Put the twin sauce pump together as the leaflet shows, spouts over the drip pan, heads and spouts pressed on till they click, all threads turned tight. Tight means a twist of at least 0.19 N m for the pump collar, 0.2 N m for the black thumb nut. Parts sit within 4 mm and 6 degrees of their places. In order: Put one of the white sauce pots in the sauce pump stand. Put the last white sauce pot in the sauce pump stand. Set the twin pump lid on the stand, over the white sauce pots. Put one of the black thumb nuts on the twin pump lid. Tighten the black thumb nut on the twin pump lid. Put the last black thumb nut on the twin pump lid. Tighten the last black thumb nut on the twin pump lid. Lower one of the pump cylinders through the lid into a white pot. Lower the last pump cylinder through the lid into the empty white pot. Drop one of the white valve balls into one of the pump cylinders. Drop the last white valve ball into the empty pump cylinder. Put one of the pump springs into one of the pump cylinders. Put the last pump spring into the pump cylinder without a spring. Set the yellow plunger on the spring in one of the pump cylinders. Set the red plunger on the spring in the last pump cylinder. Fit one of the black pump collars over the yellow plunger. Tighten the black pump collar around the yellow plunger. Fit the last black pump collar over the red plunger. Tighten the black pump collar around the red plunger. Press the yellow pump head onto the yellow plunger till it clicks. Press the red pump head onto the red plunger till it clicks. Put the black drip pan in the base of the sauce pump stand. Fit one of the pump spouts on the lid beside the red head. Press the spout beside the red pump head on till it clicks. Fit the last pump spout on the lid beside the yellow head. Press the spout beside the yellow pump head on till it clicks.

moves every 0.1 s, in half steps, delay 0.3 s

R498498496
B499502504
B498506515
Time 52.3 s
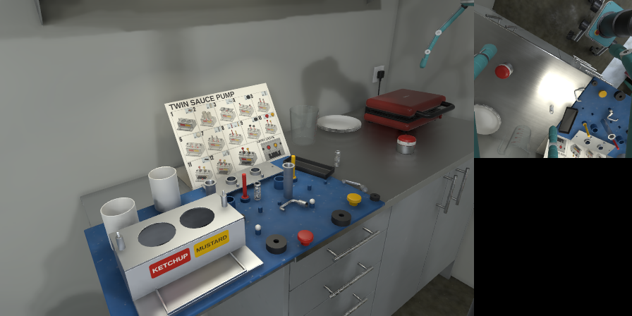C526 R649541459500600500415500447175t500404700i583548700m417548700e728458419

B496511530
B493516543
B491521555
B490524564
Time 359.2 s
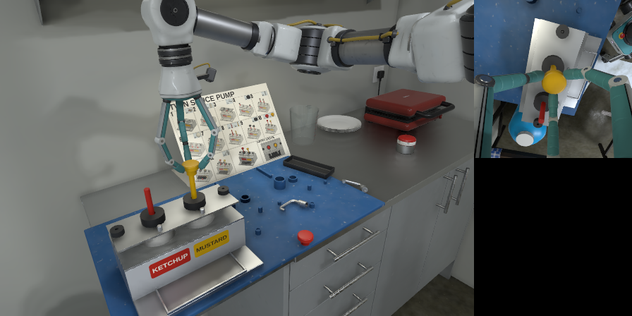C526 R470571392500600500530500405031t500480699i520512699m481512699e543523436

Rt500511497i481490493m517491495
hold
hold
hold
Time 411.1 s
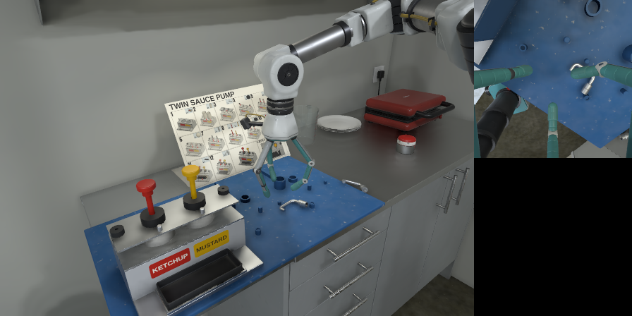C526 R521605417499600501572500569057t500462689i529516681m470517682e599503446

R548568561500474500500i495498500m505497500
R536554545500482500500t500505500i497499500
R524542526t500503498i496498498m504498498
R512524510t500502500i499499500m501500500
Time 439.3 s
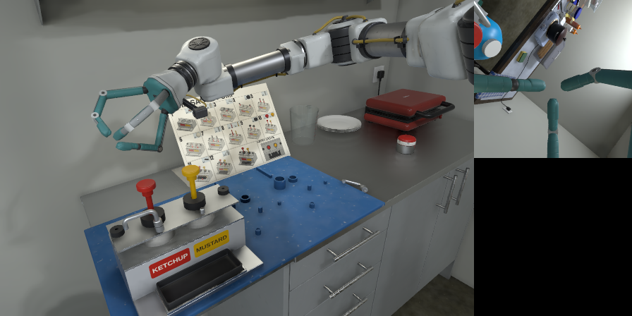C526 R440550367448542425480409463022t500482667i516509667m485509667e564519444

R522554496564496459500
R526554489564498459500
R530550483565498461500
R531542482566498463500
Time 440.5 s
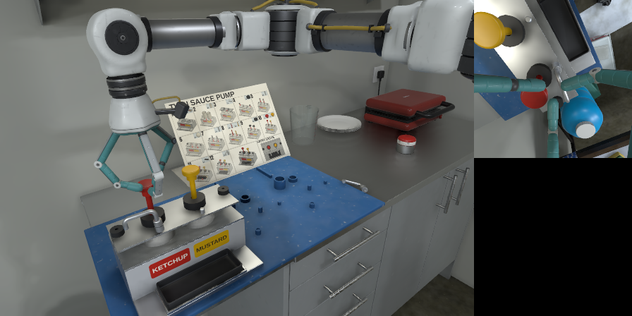C526 R453580373501600500455500411022t500482667i516509667m485509667e525510425

hold
hold
hold
R502498495t500496500i503502500m496502500
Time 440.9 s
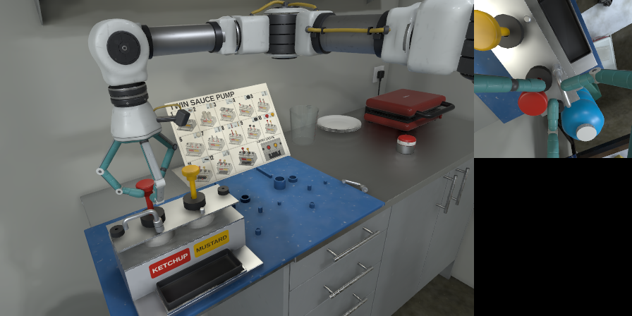C526 R453582373501600500455500411022t500482667i516509667m485509667e525511425

R500498491501500502500t500490500i508504500m491505500
R501496488t500486507i512507507m487507507
R501496488t500484522i514508522m486508522
Rt500484528i510505528m491505528
Rt500495519m497502519
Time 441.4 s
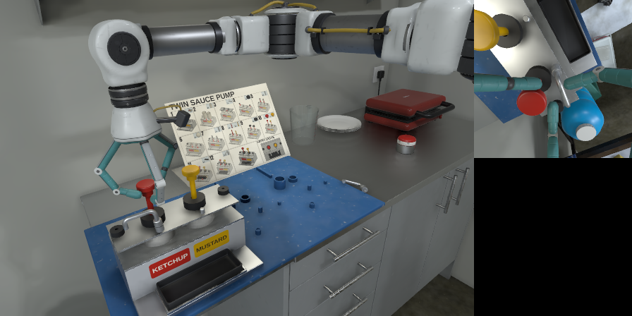C526 R453583372500600500455500411037t500475668i521512668m478512668e525511424

R503500496t500497509i504502510m497502510
R504502496i503502503
R507502487
R510502479
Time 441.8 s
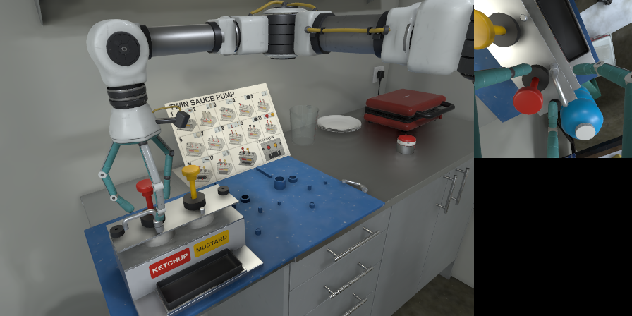C526 R453583371500600500455500411067t500459698i535520697m466519697e525511424

R513500469
R518500464
R523498462
R529498463
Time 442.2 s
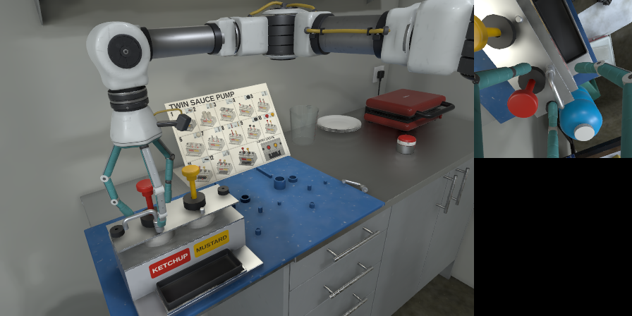C526 R454583369500600500455500411074t500456700i538521699m463521700e524512424

R534496470
R538498474
R542498481
R543498488e517496516
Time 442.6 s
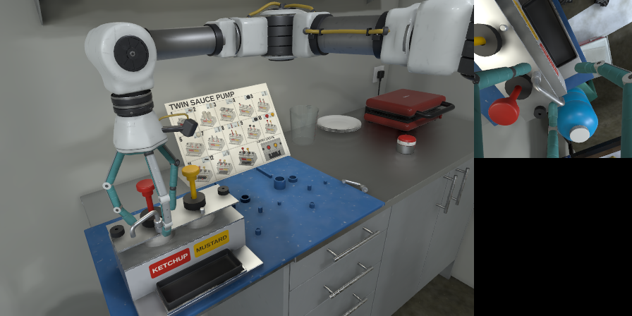C526 R458584362500600500455500411074t500456700i538522699m463521700e523512423

R543498496
R541496502
R532496502
R521496503
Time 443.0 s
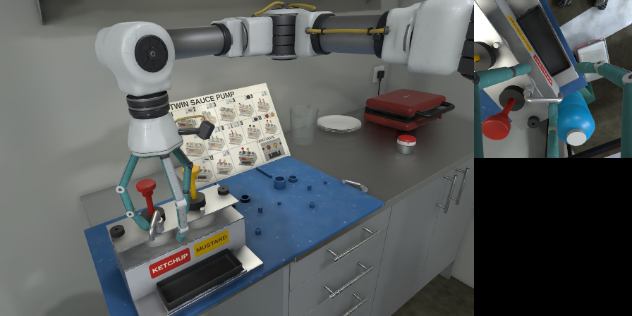C526 R465584360500600500455500411074t500456700i538522699m463521700e525512424

hold
hold
hold
R497498495t500503495i498499496m503499494
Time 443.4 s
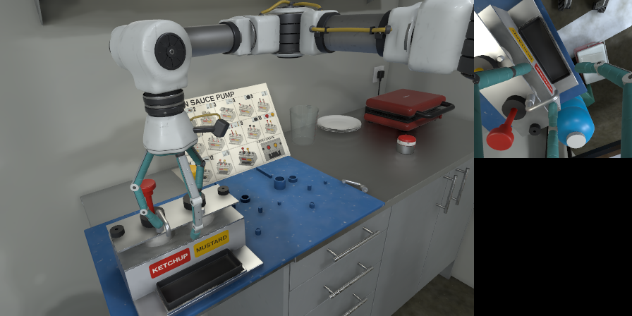C526 R470583360500600500455500411074t500456700i538522699m463521700e528511427

R491496491t500505489i496498490m505498488
R490486489t500505487i495497487m504498487
R494476492t500505487i496498487m503498487
R500472496t500505487i497498487m503498487
R502478499t500505487i497498487m503498487
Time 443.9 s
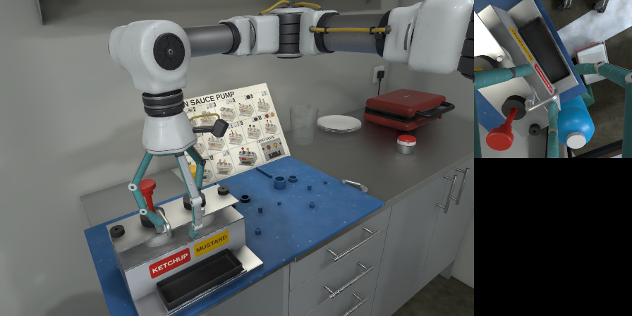C526 R469583360500600500455500411065t500460694i534520694m467520693e528511427

R502486499t500504488i497498487m503498488
R501494497t500504493i496498492m503498493
Rt500504497i496498496m504498497
Rt500504499i496498499m503498499
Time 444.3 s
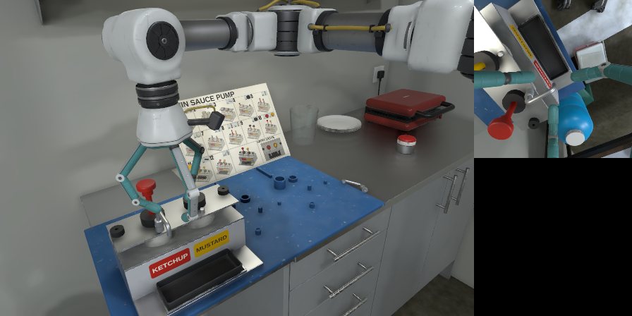C526 R468580359500600500455500411052t500468675i528516676m472516675e527510426

Rt500506500i495497500m505497500
Rt500505500i496498500m504497500
Rt500505500i496498500m504497500
Rt500505500i496498500m505497500
